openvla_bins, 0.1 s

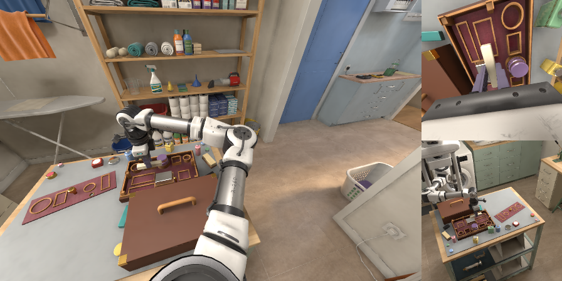R -266 96 604, -1 78 62, -25 -61 75, 19. Base. Camera 569, 0 -78 -62

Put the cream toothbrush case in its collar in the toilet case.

122 142 124 128 128 128 22 128 128 128
